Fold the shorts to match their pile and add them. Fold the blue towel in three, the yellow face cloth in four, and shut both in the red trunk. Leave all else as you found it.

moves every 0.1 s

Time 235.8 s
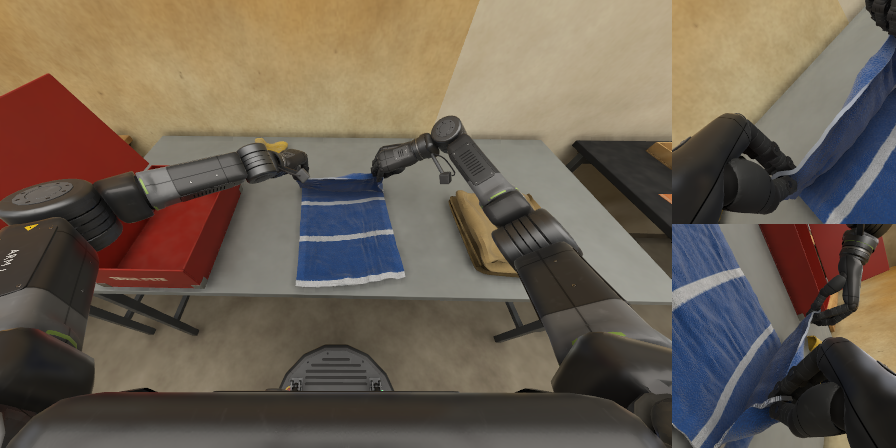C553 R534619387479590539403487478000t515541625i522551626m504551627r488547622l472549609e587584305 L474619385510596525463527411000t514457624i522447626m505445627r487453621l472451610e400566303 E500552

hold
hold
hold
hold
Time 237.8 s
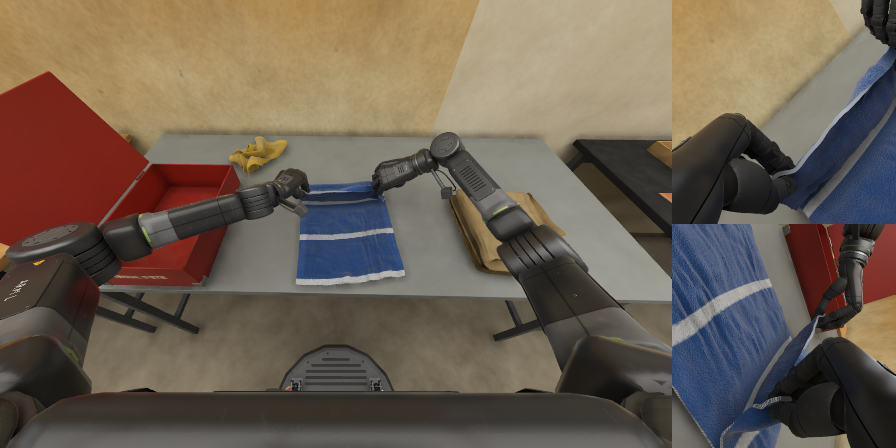C553 R535627381478588541405491469000t515541625i522551626m504551627r488547622l472549609e591590298 L475627376516591539465542416000t514457624i522447626m505445627r487453621l472451610e394582291 E500552

R502519487504495497500 L500520483511500495500
R501519487503495497500 L500520484512500496500
R501519488503495497500 L499520485512500496500e503535471
R501516491503497497500 L500517488509500496500
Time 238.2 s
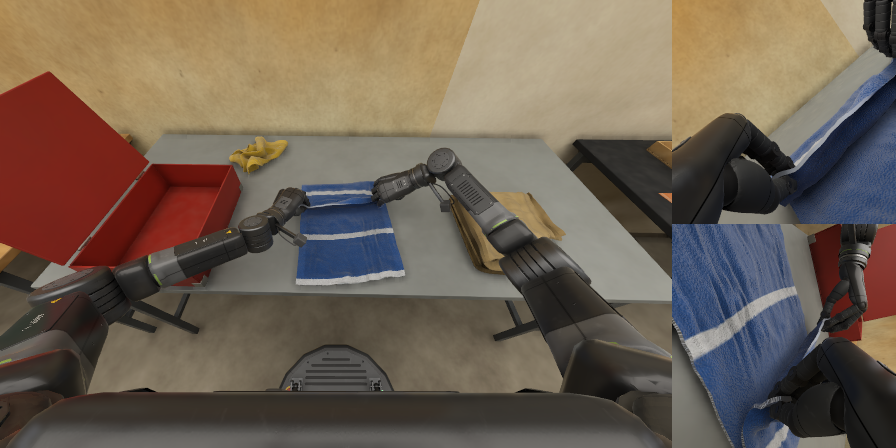C553 R536636376478587544408497462000t515541625i522551626m504551627r488547622l472549609e593594294 L475636370522582553469558424000t515457624i522447626m505446627r487453621l472451610e394597279 E500552

R501511494502498498500 L500511492506500497500
R501505496 L500506496504500499500
R501501498
hold
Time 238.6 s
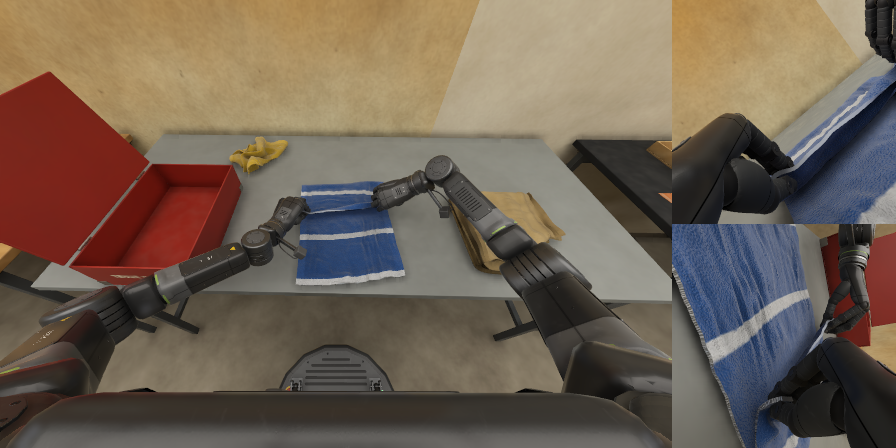C553 R536640374479586546409500459000t515541625i522551626m504551627r488547622l472549609e593596293 L475640368525577560471564429000t515457624i522447626m505446627r487453621l472451610e395603274 E500552

L499498499
R500499499t506540476i496475487m501484491 Lt506462477m500516491
R500501498t504528485i498486493m500493494r499507501l498506501 L499499499498500501500t504474486i498516492m499508494r500494501l499494501
R501503497t501500497i499507499m500513500r499517501l498517502 L500500499497500501500t502501498i499495500m499493498r499485501l498485501
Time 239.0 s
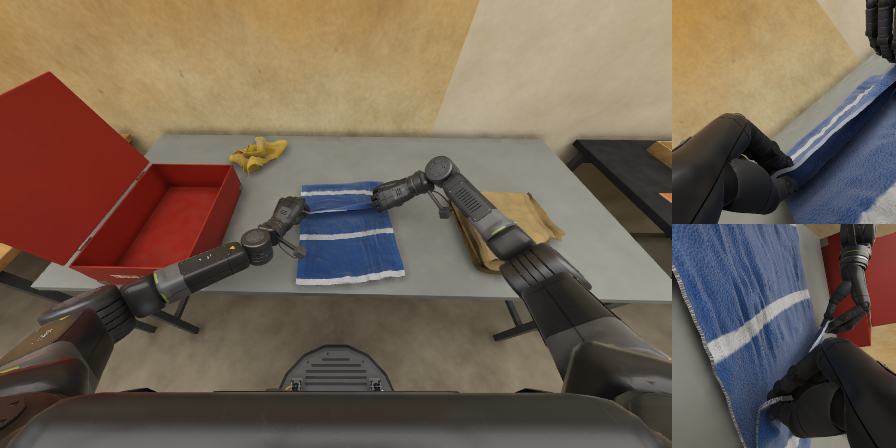C553 R536641374479587546409500459000t515542624i524551626m503553627r487551622l471552610e593596293 L475640368524578558470563428000t514456623i521446626m503445627r487450622l472448610e395603274 E500552

R502504497t500479500i499524501m500520498r499525500l500524501 L500499498496500501500t501520501i500483499m500483498r500475502l500479500
R501503497t500474501i497523500m501517499r500520500 L500500497496500502500t501524501i500482500m501483499r500484500l501481499
R500501497t500476501i497519499m501515498r502511498l501509499 L500499498496500502500t501522502i500484499m501487500r501491499
R500499497t500491500i499506499m500507499r501506499l501506499 L501499497496500502500t500509500i500493499m500495500r501495499l501494499
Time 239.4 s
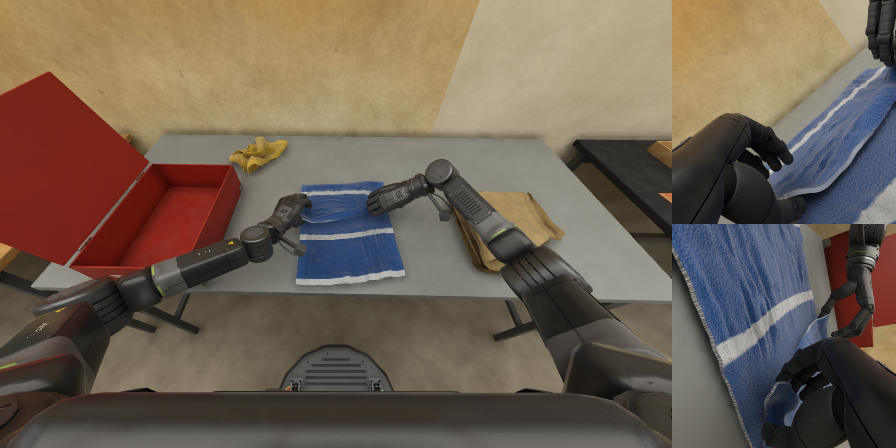C553 R537642373479587546409500459042t515518624i521576625m504574625r488573622l471573610e594597292 L475641367522581554469558425037t515480624i521427626m504427625r487430622l472427610e394600277 E500552

R501499497499501499500t500499500i500501500m500503500 L501498496497500501500t500501500i500499499m500499500
R501499497499502499500r500502500 L500499495497501501500i500501500m500501500
R500498497i500499500 L500498495496500502500
R500498497499501500500 L500498494496500502500
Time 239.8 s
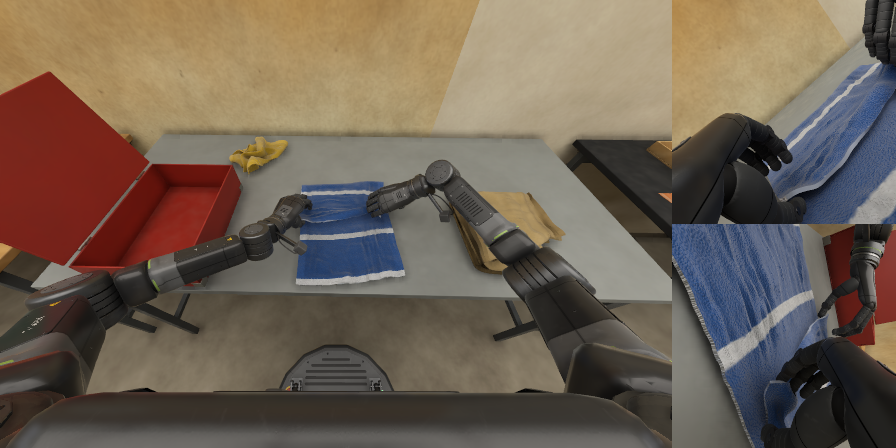C553 R537642372481587545408500461042t515518624i521576626m504576625r488576621l472577610e595597291 L475641366521584550468554422037t515479624i521427625m504427625r488427622l472425609e393597279 E500552

R500498497499502500500 L500498493496500502500
R500498497499502500500 L499499493496500501500
R500498497 L500498492496500501500
R500498498499501499500 L500498492497500502500
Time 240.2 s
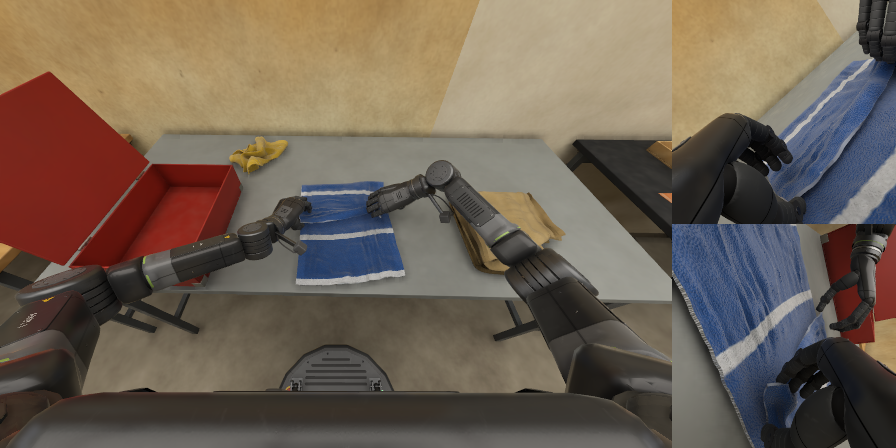C553 R537642371482588544407500463042t515518624i521575625m504576625r488576621l472577610e596597291 L475640362519588544467548419036t515479624i521428625m504428625r488427622l472425609e392594280 E500552

R500498498 L500499495
L500500498499500500500
L500499499
hold
R500498499500501500500 L500498498
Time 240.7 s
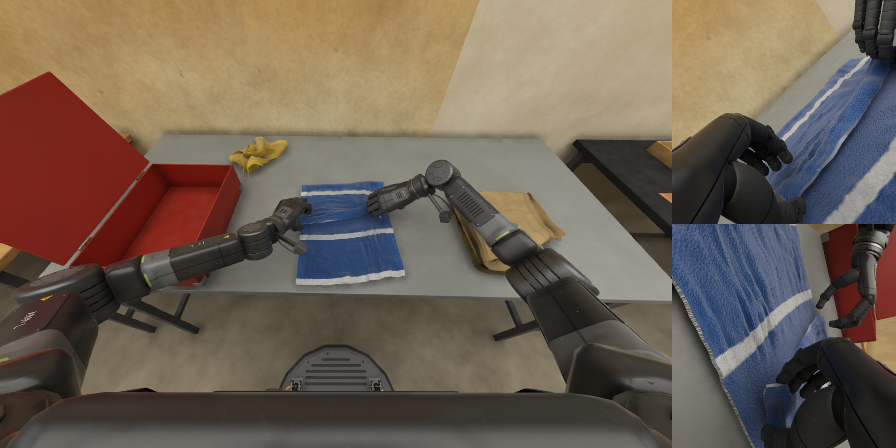C553 R537642371483588544407500463042t515518624i521575625m504576625r488576621l472577610e596597291 L475641361518588543466547418036t515479624i521428625m504428625r488427622l472425609e391593280 E500552

R501492496498504500500 L499496493498500501500
R502484493496508499500 L499494486495500502500
R503478489495511499500 L499491479493500503500
R503476486494514499500e518491493 L500490475492500504500e492483504
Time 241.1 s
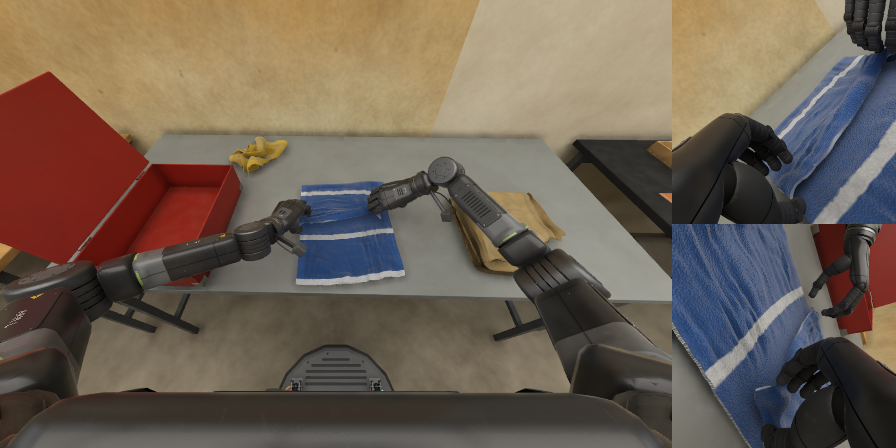C553 R538636368488590541404500473042t515518624i521575625m504576625r488576621l472577610e599595289 L474639356516591538465541416036t515479624i521428625m504428625r488427622l472425609e389590280 E500552

R504481485494515500500 L499490477493501504500
R503487485494516501500 L500491479494501503500
R503491484494516503500 L500492480495501502500
R503492484495516504500 L500492481496501501500
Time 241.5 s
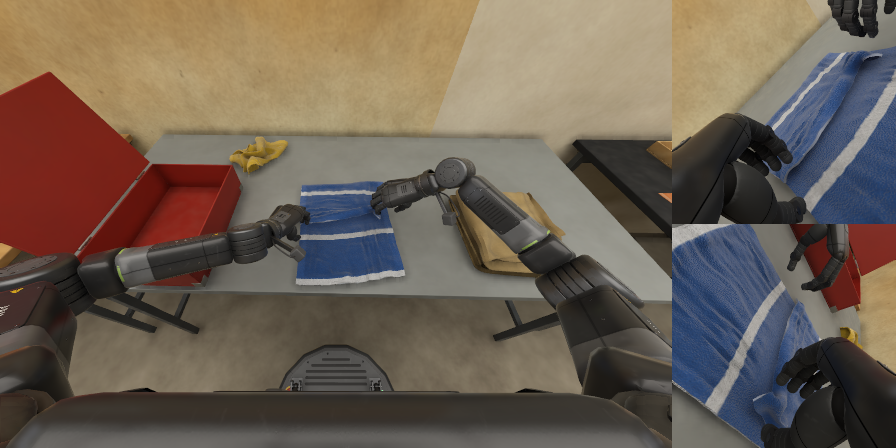C553 R540631363496593535400498493042t515518624i521575625m504576625r488576621l472577610e606593285 L474636348512595530463533413036t515479624i521428625m504428625r488427622l472425609e386585281 E500552

R504493484496516504500 L500492482497501501500
R504493483496516504500 L500491482497500502500
R504493483496516504500 L500491482497500502500
R503494483495516503500 L500492482496501501500
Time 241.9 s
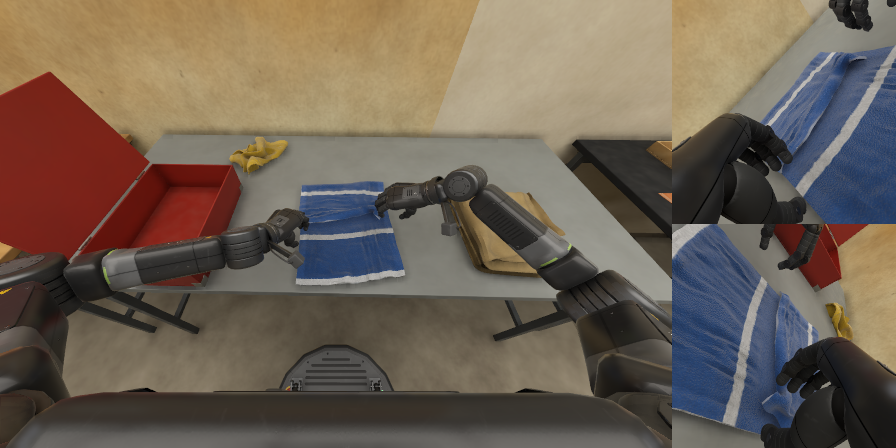C553 R542628355498596530402492520042t515518624i521575625m504575625r488576621l472577610e612594278 L474632340510596525462527412036t515479624i521428625m504428625r488427622l472425609e385583280 E500552

R503494483495516503500 L500492484496501501500
R503494483495517504500 L499492485497501502500
R503495483496517504500 L500493485497501502500
R503496482496516504500 L500493485497501501500e498492502
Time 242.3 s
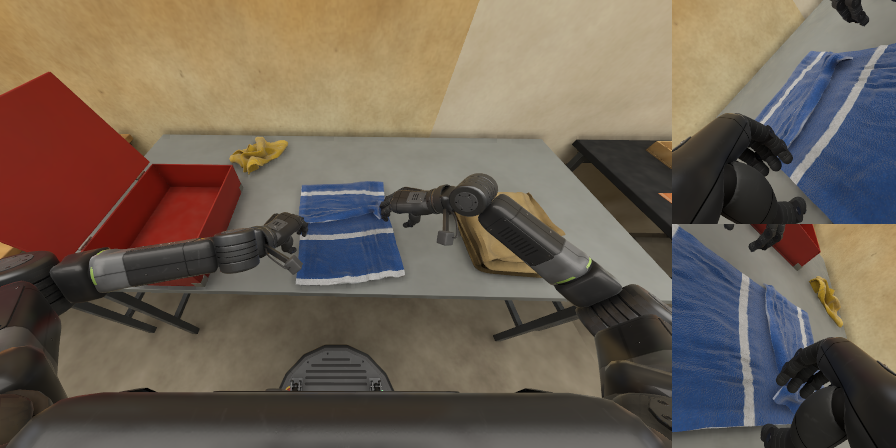C553 R543626348500597523410489543042t515518624i521575625m504576625r488576621l472577610e617593272 L474630333508598520460522411036t515479624i521428625m504428625r488427622l472425609e383581280 E500552

R503496482495516503500 L500493487497501501500e498492503
R503497482495516503500 L500493488496501502500e499495502
R503497482495516504500 L500494489496500502500e500496502
R503497482495516504500 L500494490497501501500
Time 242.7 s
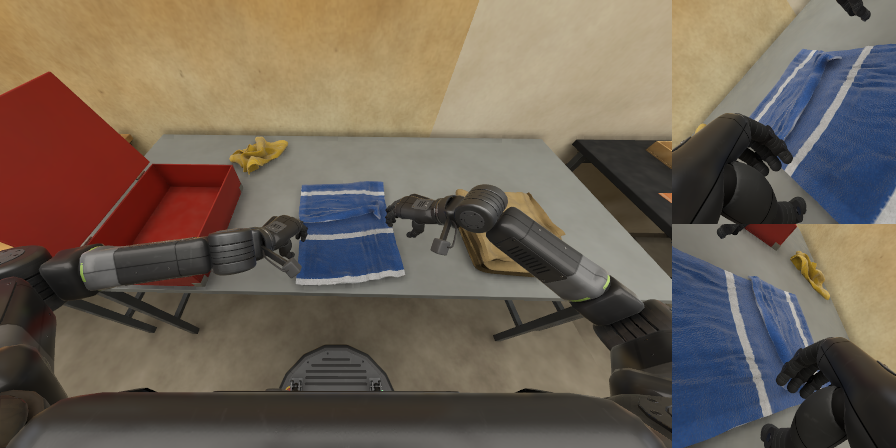C553 R545625341499599517423488563042t515518624i521575625m504576625r488576621l472577610e620593266 L474627328507599515459516410036t515479624i521428625m504428625r488427622l472425609e383579281 E500552

R502498481495516503500 L500495492497501501500
R502498481496516503500 L500495493496501502500
R502498482496515503500 L500495495
R502499484496513503500 L500496496498500501500
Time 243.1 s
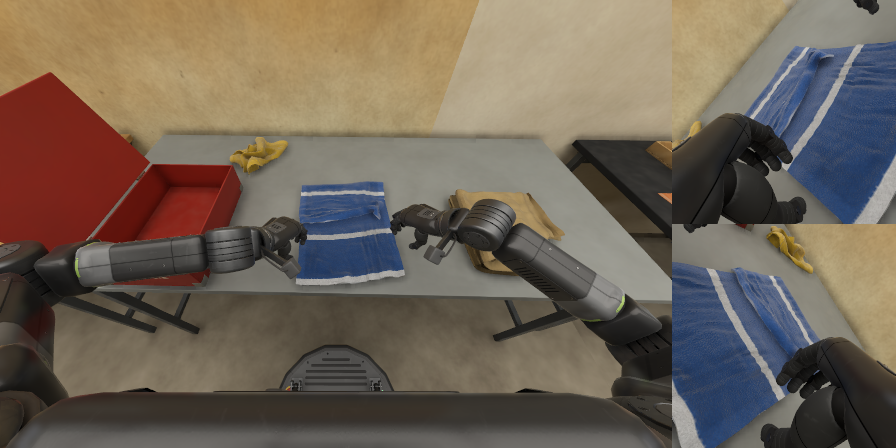C553 R546625334498599512439489578042t515518624i521575625m504575625r488576621l472577610e622594260 L474626325505599511457512410036t515479624i521428625m504428625r488427622l472425609e383577282 E500552

R501499486497511502500 L500497498498500501500
R501499490498508502500 L500497499498500501500
R500499495499504501500
hold
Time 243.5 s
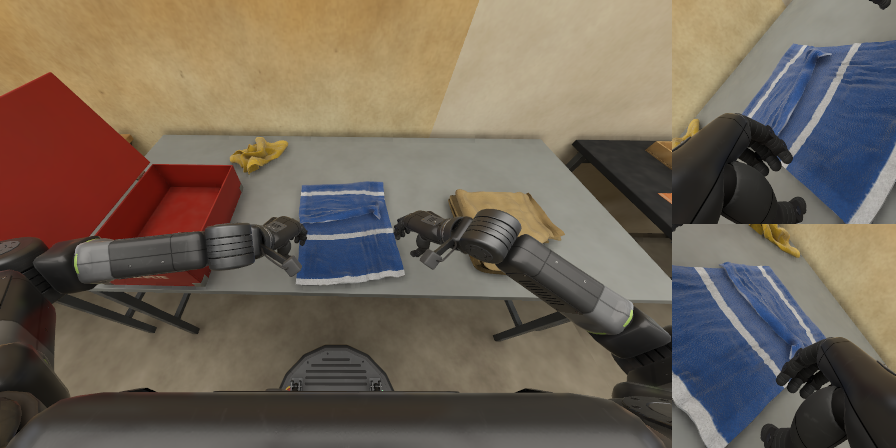C553 R546624329496600508451491587042t515518624i521575625m504575625r488576621l472577610e622595258 L474625324504600508457509410036t515479624i521428625m504428625r488427622l472425609e383577283 E500552

R499500499499500500500
hold
R500499500
hold
hold
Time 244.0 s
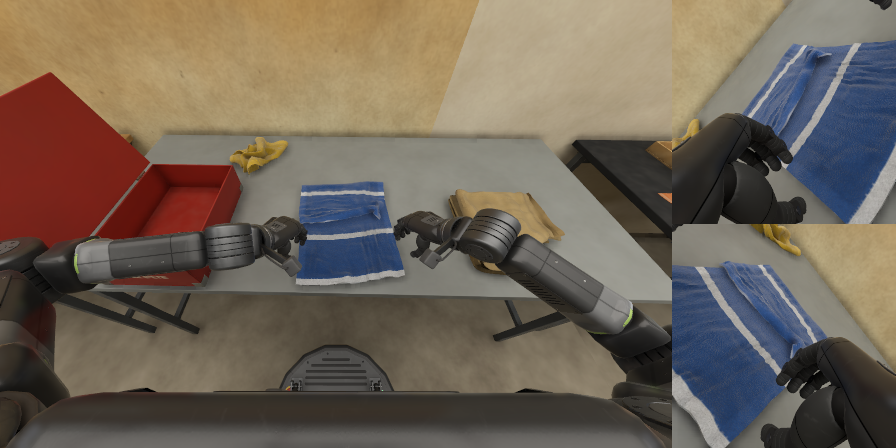C553 R546625328496600507451491587042t515518624i521575625m504575625r488576621l472577610e622595258 L474625324504600508457509410036t515479624i521428625m504428625r488427622l472425609e383577283 E500552

L500500500
R499500501 L500501501
hold
L499500500
hold
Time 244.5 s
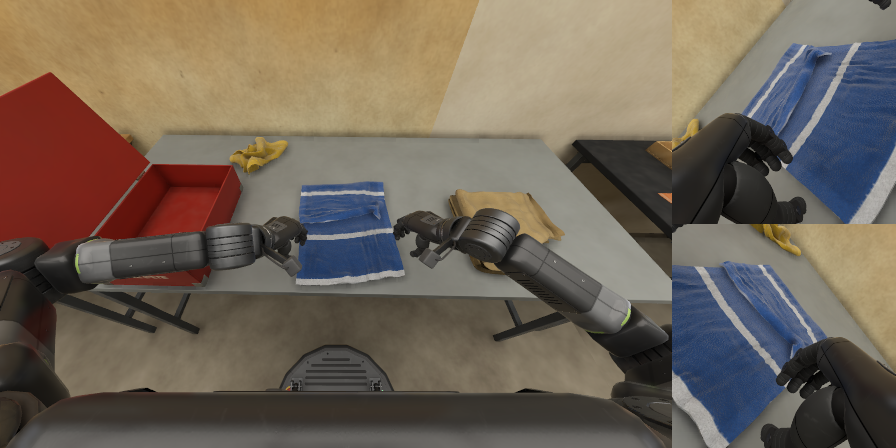C553 R546625328496600507451491587042t515518624i521575625m504575625r488576621l472577610e622595258 L474625324504600508457509410036t515479624i521428625m504428625r488427622l472425609e383577283 E500552

hold
R498499504500504500500t500503500i500498500m500499500r500499500
R496499510500509500500t500508499i500496499m500498499
R494500515500513500500t500501500i500499500m500499500
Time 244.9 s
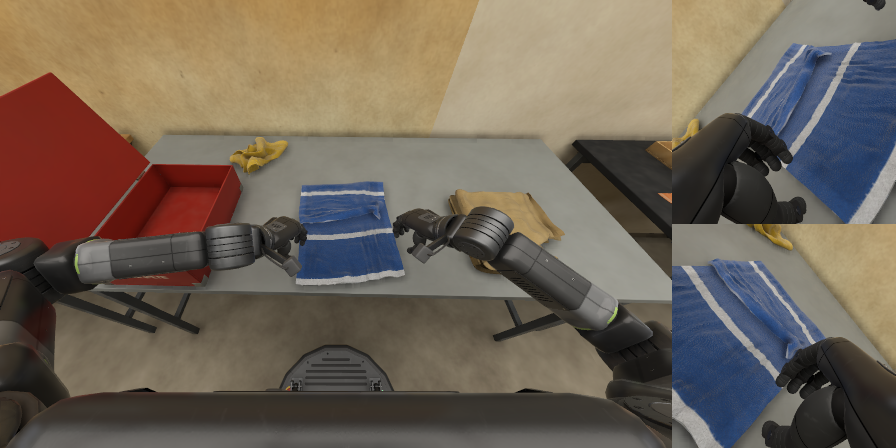C553 R545625331496600508459491591035t515523624i521572625m504574625r488575621l472577610e620597260 L474625324504600508457509410036t515479624i521428625m504428625r488427622l472425609e383577283 E500552

R493501519500516500500t500498500
R493501520500517500500
R493501519500517500500
R494501519500517499500
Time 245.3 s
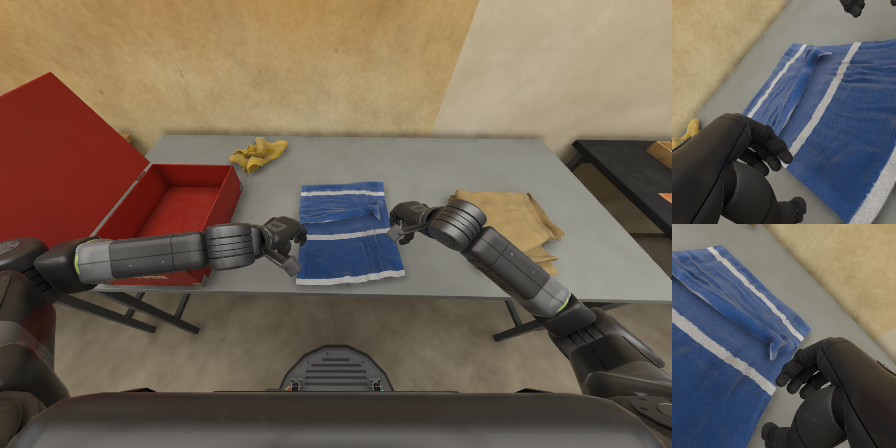C553 R542625339498600508482492598039t515520624i521574625m504574625r488575621l472577610e610605267 L474625324504600508457509410036t515479624i521428625m504428625r488427622l472425609e383577282 E500552

R494502519500517499500e475511521
R494502518500517500500
R494503518500517500500
R494503518500517500500
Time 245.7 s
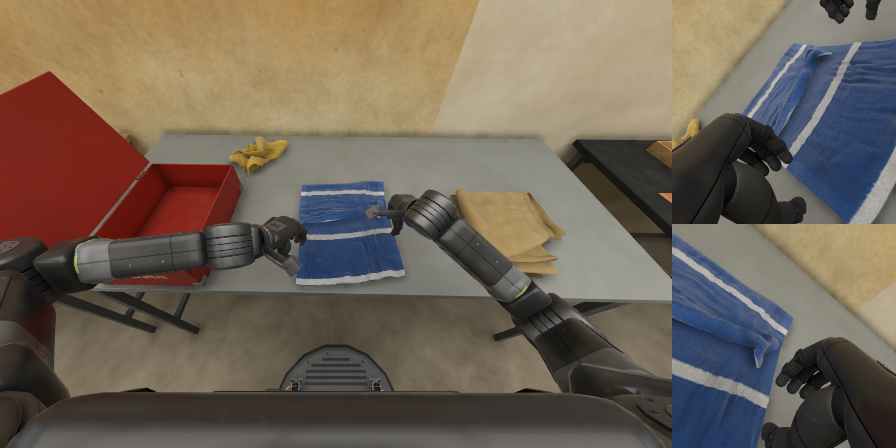C553 R540627347500600508507492599039t515520624i521574625m504574625r488575621l472577610e599609274 L474625324504600508457509410036t515479624i521428625m504428625r488427622l472425609e383577282 E500552

R495503518500517500500
R495504517500518500500
R496504517500517500500
R496505517500517500500
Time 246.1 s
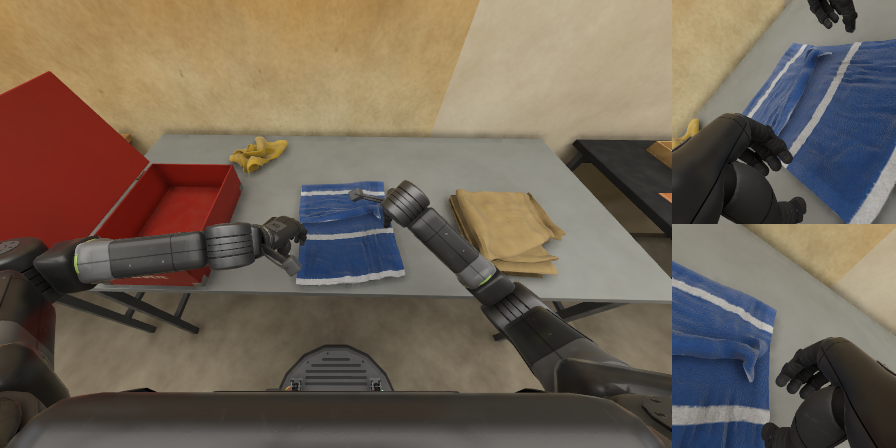C553 R538628354502600507529493596039t515520624i521574625m504574625r488575621l472577610e588612281 L474625324504600508457509410036t515479624i521428625m504428625r488427622l472425609e383577282 E500552

R496505517500517499500
R496505517500517499500
R497505517500517500500
R497506519500517500500e476495515
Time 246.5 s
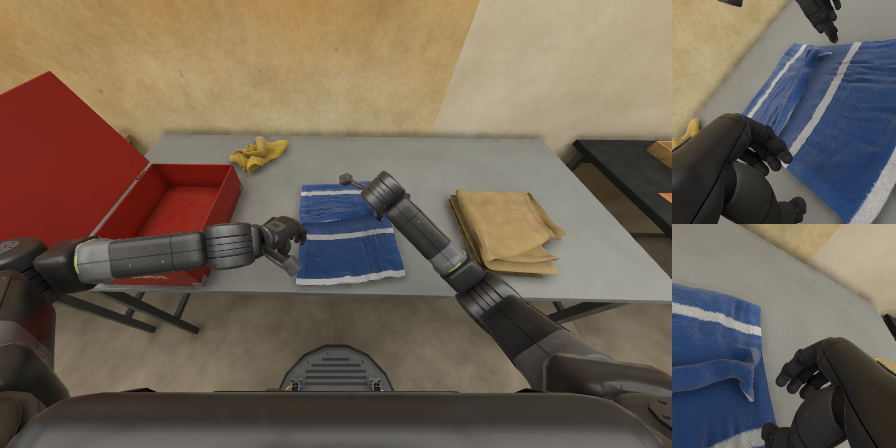C553 R536631362504600505554493584039t515520624i521574625m504574625r488575621l472577610e577612286 L474625324504600508457509410036t515479624i521428625m504428625r488427622l472425609e383577282 E500552

R497507520500517500500e476493516
R497510519500517500500
R497513516500516500500
R499515510501513500500
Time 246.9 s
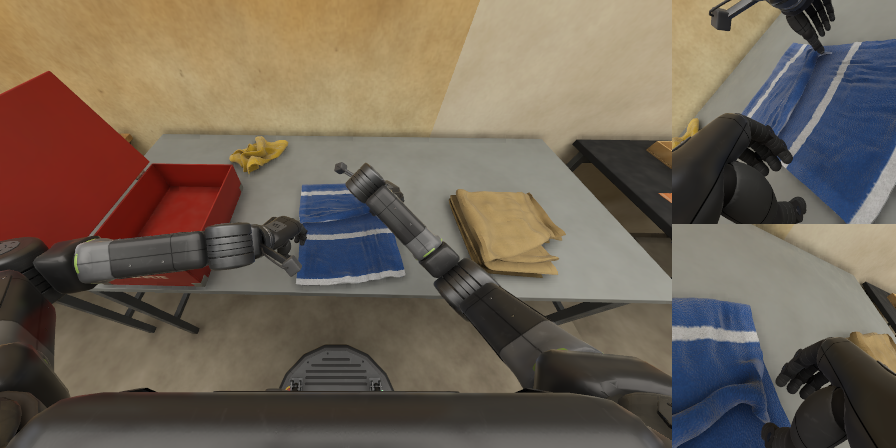C553 R535636370505600504573494569039t515520624i521574625m504574625r488575621l472577610e566609292 L474625324504600508457509410036t515479624i521428625m504428625r488427622l472425609e384577282 E500552

R500516504501510500500
R501519500
R501518499500502500500
R501511499
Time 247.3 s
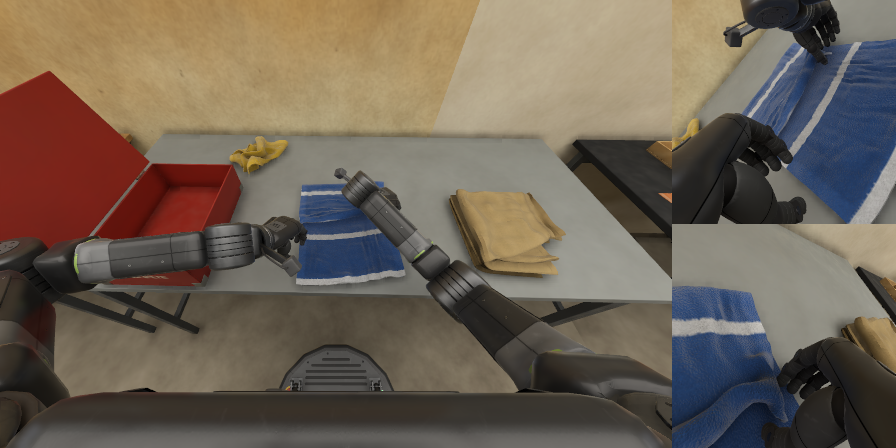C553 R535644370506600504577493563039t515520624i521574625m504574625r488575621l472577610e562610292 L474625324504600508457509410036t515479624i521428625m504428625r488427622l472425609e383577282 E500552

hold
hold
R501499499
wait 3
R502499498
hold
hold
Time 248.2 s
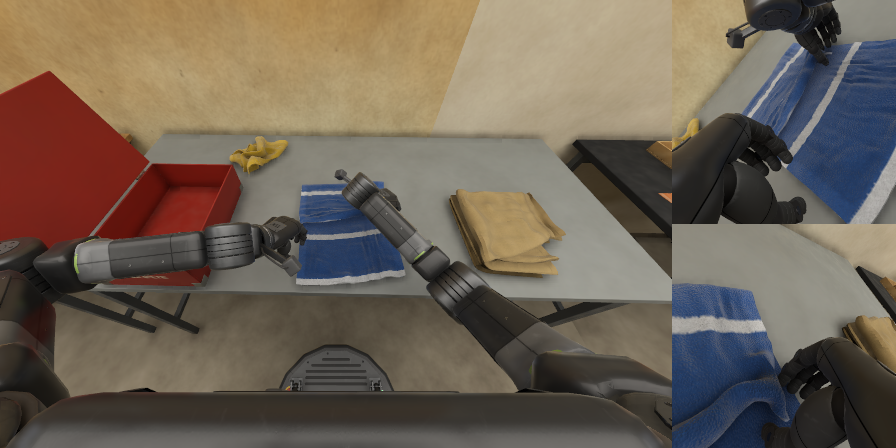C553 R535644370506600504577493563039t515520624i521574625m504574625r488575621l472577610e563611291 L474625324504600508457509410036t515479624i521428625m504428625r488427622l472425609e383577282 E500552

hold
Rt500502500i500497500m500497500r500498500l501499500
Rt500505500i500495500m500495500r500495500l501496500
Ri500495500m500495500
R501499500t500504500i500495500m500495500r500496500
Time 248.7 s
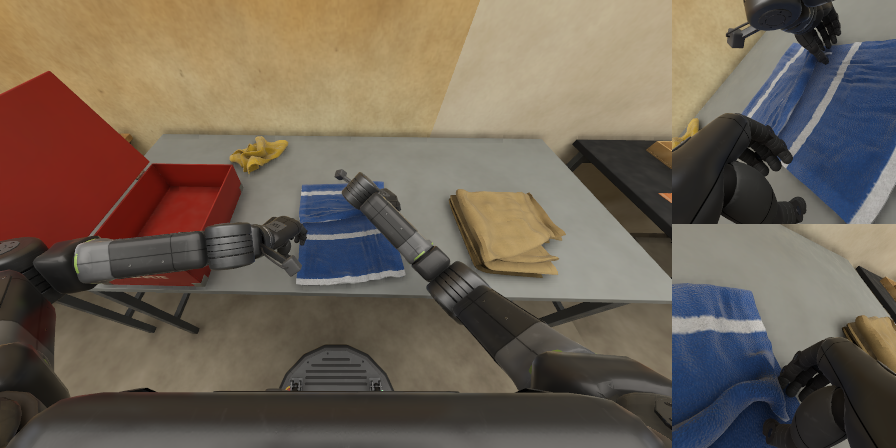C553 R535644370506600504577493563031t515523624i521569625m504570625r488571621l473574610e563611291 L474625324504600508457509410036t515479624i521428625m504428625r488427622l472425609e383577282 E500552

Rt500504500i500495500m500495500r500496500l500497500
Ri500495500m500495500r500496500l500496500
Rt500504500i500495500m500495500r500496500
Rt500504500i500495500m500495500r500496500l500496500
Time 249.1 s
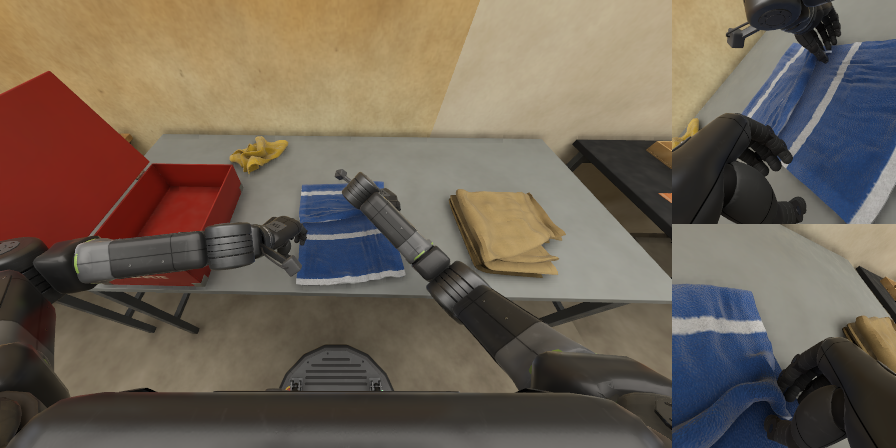C553 R535644370506600504577493563021t515527624i521563626m504564625r488566621l473570610e563611291 L474625324504600508457509410036t515479624i521428625m504428625r488427622l472425609e383577282 E500552

Rt500504500i500494500m500495500r500496500l500495500
Rt500504500i500494500m500495500r500496500l500495500
Rt500504500i500494500m500494500r500496500l500494500
Rt500504500i500494500m500494500r500496500l500494500
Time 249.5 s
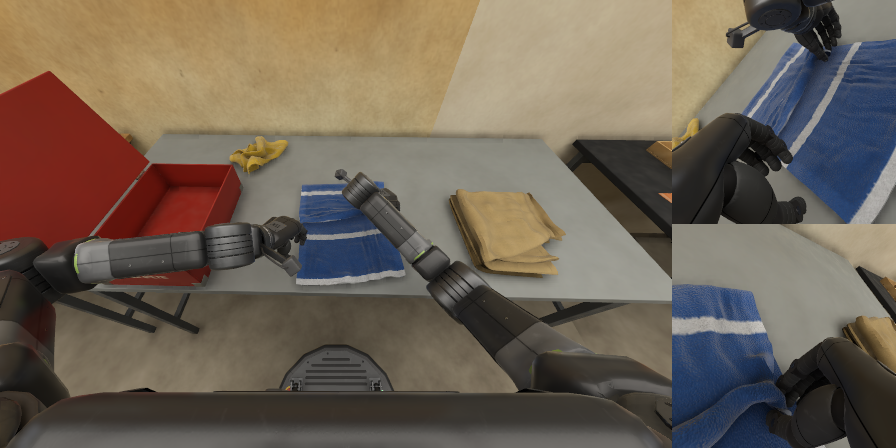C553 R535644370506600504577493563008t515533624i521556626m504556626r488561621l473563610e563611291 L474625324504600508457509410036t515479624i521428625m504428625r488427622l472425609e383577282 E500552

Rt500504500i500494500m500494500r500496500l500494500
Rt500504500i500493499m500494500r500496500l500494499
Rt500505500i500493498m500494500r500496500l500494499
Rt500505500i500494498m500495499r500496500l500494500
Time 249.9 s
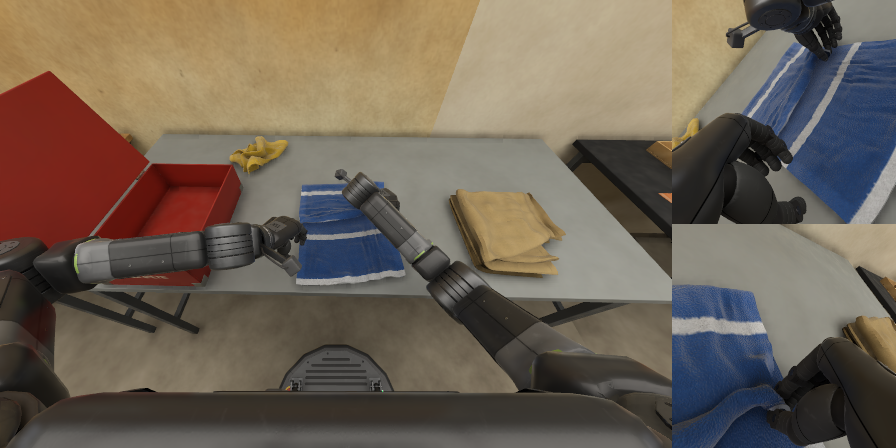C553 R535644370506600504577493563001t515535625i521552626m504550626r488556621l472556609e563611291 L474625324504600508457509410036t515479624i521428625m504428625r488427622l472425609e383577282 E500552

Rt500507499r500496500
Rt501511496i499493497m500497498r500492500l500495500
Rt503527489i498484493m501492496
Rt505539479i496476488m501488493
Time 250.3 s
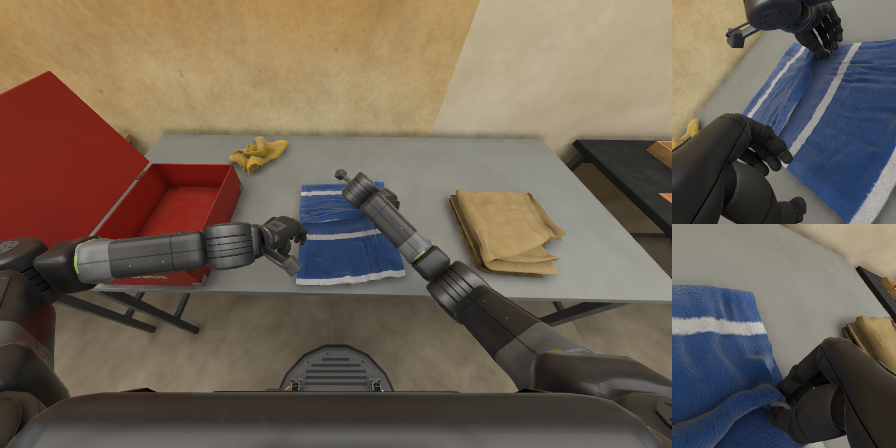C553 R535644370506600504577493563000t514537625i518552626m504548625r488548622l472550609e563611291 L474625324504600508457509410036t515479624i521428625m504428625r488427622l472425609e383577282 E500552

Rt506542476i498474487m501488493
hold
Rm500488493
Rt506540477
R502499500
hold
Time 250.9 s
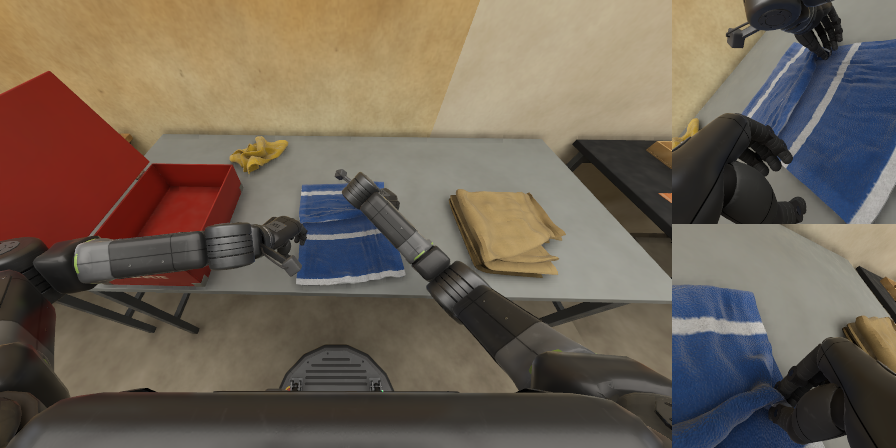C553 R536644370506600504577493563000t515538624i522551626m505548625r488547621l472549609e563611291 L474625324504600508457509410036t515479624i521428625m504428625r488427622l472425609e383577282 E500552

hold
R501499500
R502499500
hold
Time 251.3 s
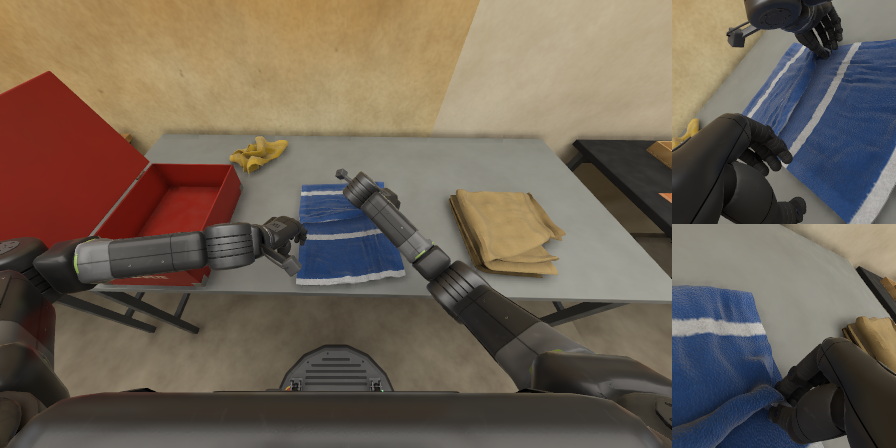C553 R536644371506600504577493563000t515538624i522551626m505548625r488547621l472549609e563611291 L474625324504600508457509410036t515479624i521428625m504428625r488427622l472425609e383577282 E500552

hold
R501499500
hold
R502498500
hold
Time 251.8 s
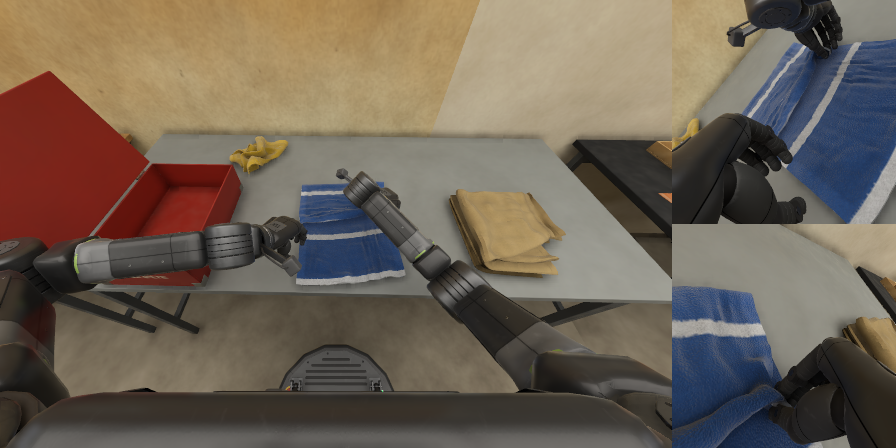C553 R536644371506600504577493563000t515538624i522551626m505548625r488547621l472549609e563611291 L474625324504600508457509410036t515479624i521428625m504428625r488427622l472425609e383577282 E500552

hold
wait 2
R502496498501497500500
R503493497501495499500
R505491497501492499500
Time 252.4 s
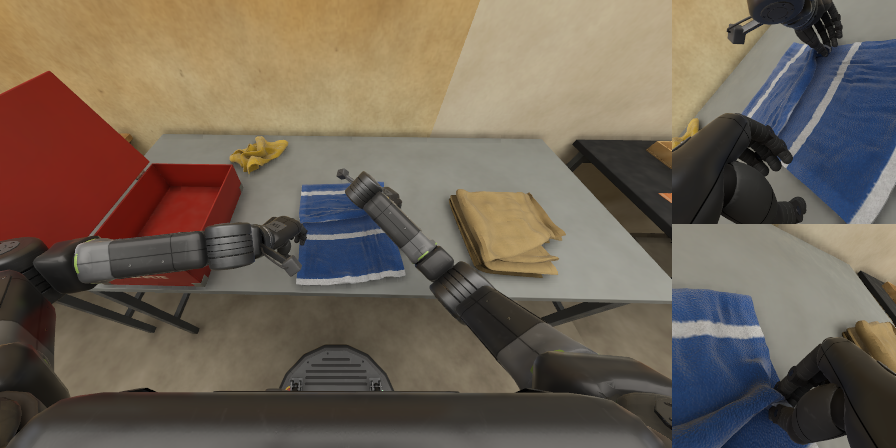C553 R537643371506600505575493565000t515538624i522551626m505548625r488547621l472549609e565611291 L474625324504600508457509410036t515479624i521428625m504428625r488427622l472425609e384577282 E500552

R506492496502490498500
R506494495502490498500
R505497495502490498500
R505499496503490498500
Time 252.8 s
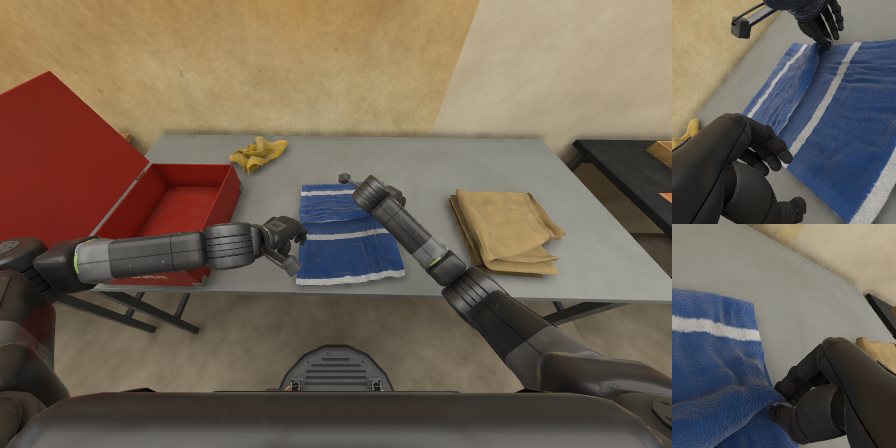C553 R539641370508599509564488576000t515538624i522551626m505548625r488547621l472549609e571612288 L474625324504600508457509410036t515479624i521428625m504428625r488427622l472425609e383577282 E500552

R506501496503490498500e520501492
R507501496503490498500
R506501496503490499500
R505502495503490499500
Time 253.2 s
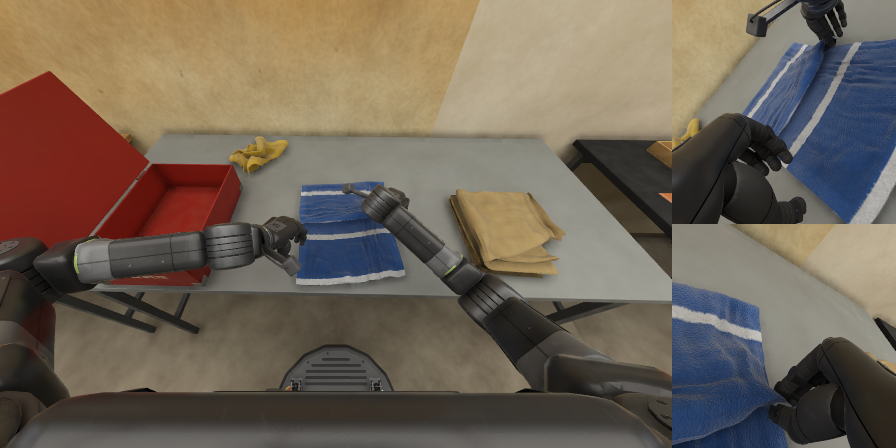C553 R541642369509599514552483584000t515538624i522551626m505548625r488547621l472549609e579613285 L474625324504600508457509410036t515479624i521428625m504428625r488427622l472425609e383577282 E500552

R505502496503491499500
R504502497502494499500
R503502497501495499500
hold
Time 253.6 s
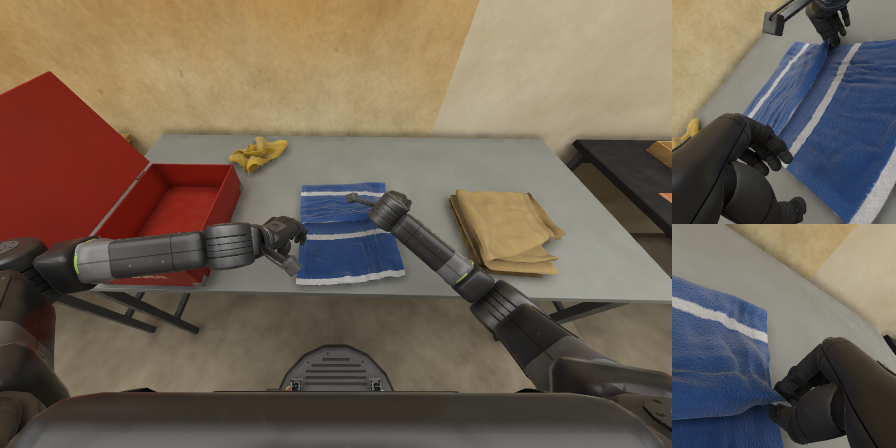C553 R543643368509598518543480588000t515539624i522550626m505548625r488547621l472549609e584613282 L474625324504600508457509410036t515479624i521428625m504428625r488427622l472425609e383577282 E500552

R501500499
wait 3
R501499499t506539478
R501500499499500501500t504531484i497482491m500494495r499504501l499503501
R502500499498500501500t502510495i499500498m499507499r499511501l499509501
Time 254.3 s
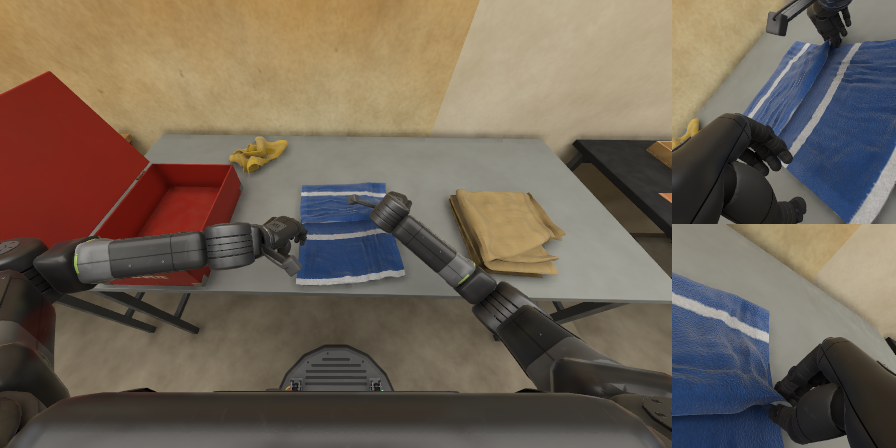C553 R543643367509598517542481588000t515538624i522551626m504548625r488548622l472550609e584613281 L474625324504600508457509410036t515479624i521428625m504428625r488427622l472425609e383577282 E500552

R502500499498500501500t500491500i499509499m500517500r500515501l500519500
R501499498499499501500t500485501i499517500m500514500r500518501
R501499497499498500500t501482501i499517499m501516500r501511499l501509499
R501498496500498500500t500491501i500510500m500508501r500507499l501505500
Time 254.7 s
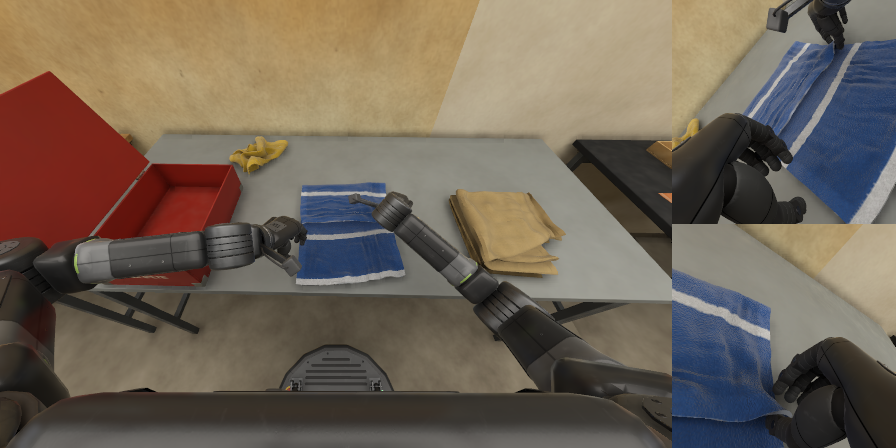C553 R543643367507599515541483589023t515527624i521566625m504565625r487567623l472568609e585613281 L474625324504600508457509410036t515479624i521428625m504428625r488427622l472425609e383577282 E500552

R502498496500498500500t500498500i500502500m500504501r500502499
R502497495500497500500
R501497495
Rt500501500
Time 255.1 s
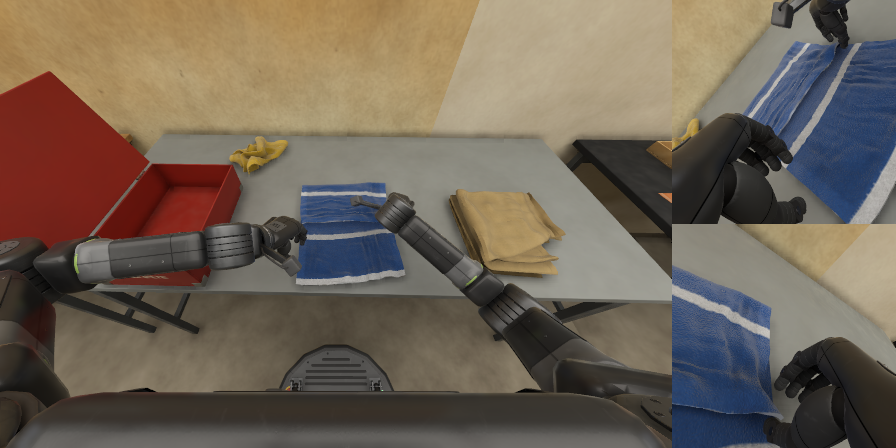C553 R544643365507599516538483591029t515525624i521569625m504569626r487569622l473570610e587613280 L474625324504600508457509410036t515479624i521428625m504428625r488427622l472425609e383577282 E500552

R501499499
hold
R501499499500499500500
hold
R500499499
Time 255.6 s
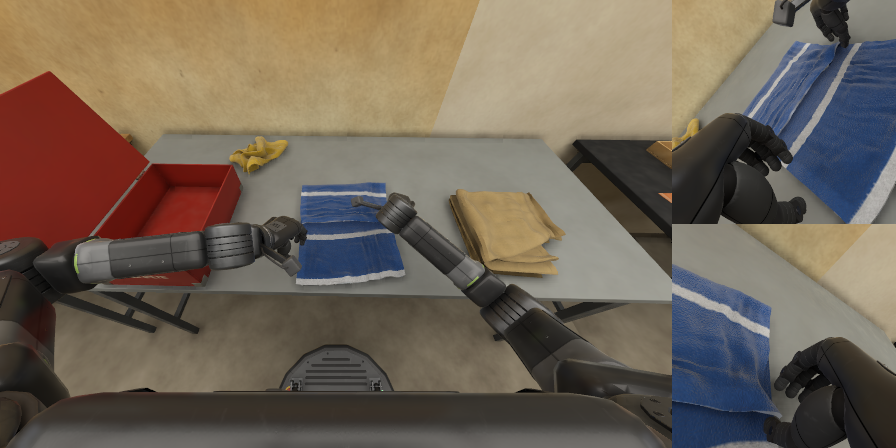C553 R544643365507599516538483591028t515525624i521568625m504569626r487569622l473570610e588613280 L474625324504600508457509410036t515479624i521428625m504428625r488427622l472425609e383577282 E500552

hold
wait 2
R499499500
hold
hold
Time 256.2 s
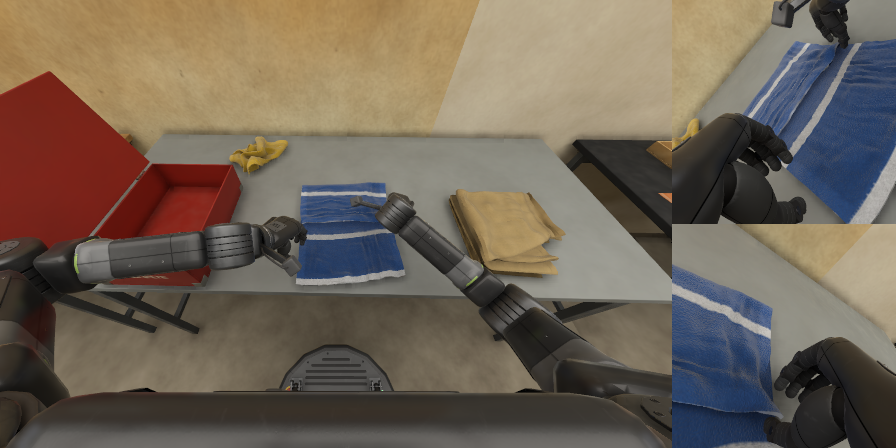C553 R544643365507599516538483591028t515525624i521568625m504569626r487569622l473570610e587613280 L474625324504600508457509410036t515479624i521428625m504428625r488427622l472425609e383577282 E500552

hold
R502491492500497500500 L502503496500499500500t500499500i500501500m500501500r500504500l500504500
R504483484499493501500 L504508492500497500500t500490498i500505499m500503499
R505478476498489501500 L506511488501495500500t500498500i500502500m500502500r500502500l500502500
